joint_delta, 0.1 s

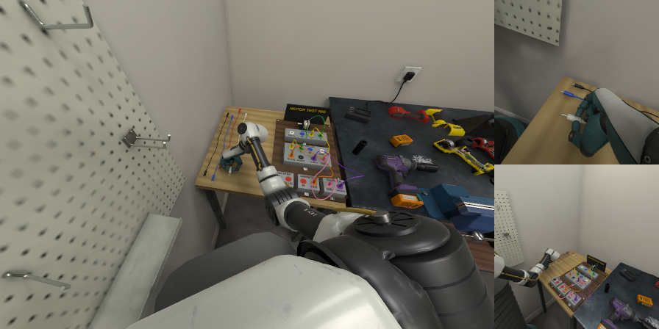R joints 30 3 75 46 -97 -43, 494 -118 23, -32 21 -92, 53 85 1, 0, tips 18 35 105, 19 56 107, 6 44 69, -10 40 61, -21 41 54. Torso joints 422. Base. Head -22 53. Camera 64 -30 666, 55 -22 -81, -37 -93 0

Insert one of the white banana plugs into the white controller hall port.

R456513650512455584500t501507497i501494497m500500497r500500498l500500498 B500500500
